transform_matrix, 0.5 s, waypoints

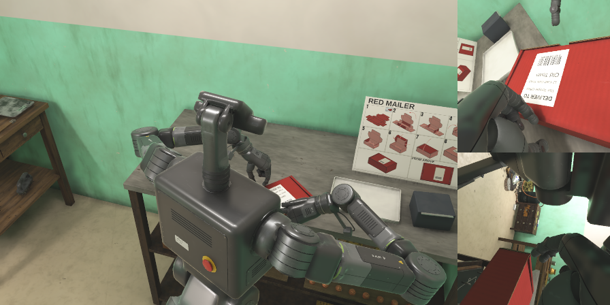R 296 -7 946, 20 74 -64, -97 26 0, 88, tips 15 -5 124, 24 98 125, 6 99 125, -10 40 66, -21 40 59. L 387 182 927, 0 -1 -100, -45 90 -1, 12, tips 15 -29 124, 15 -67 126, 7 -44 74, -10 -40 66, -22 -39 59. Base. Camera -533 -558 1944, 58 56 -60, 68 -73 -3
right matrix: -0.165 -0.966 0.198 0.296 -0.616 0.258 0.744 -0.007 -0.770 0.000 -0.638 0.946; gripper: 0.088; thumb: 0.015 -0.005 0.124; index: 0.024 0.098 0.125; middle: 0.006 0.099 0.125; ring: -0.010 0.040 0.066; little: -0.021 0.040 0.059
left matrix: -0.895 -0.446 0.000 0.387 -0.446 0.895 -0.006 0.182 0.003 -0.006 -1.000 0.927; gripper: 0.012; thumb: 0.015 -0.029 0.124; index: 0.015 -0.067 0.126; middle: 0.007 -0.044 0.074; ring: -0.010 -0.040 0.066; little: -0.022 -0.039 0.059
base: 0.000 0.000 0.000

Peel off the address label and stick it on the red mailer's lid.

right matrix: -0.161 -0.967 0.195 0.300 -0.619 0.253 0.744 0.007 -0.769 -0.001 -0.639 0.880; little: -0.022 0.040 0.059
left matrix: -0.895 -0.446 -0.005 0.387 -0.446 0.895 -0.003 0.183 0.005 0.000 -1.000 0.925; gripper: 0.013; thumb: 0.015 -0.028 0.124; index: 0.014 -0.069 0.126; little: -0.021 -0.039 0.059
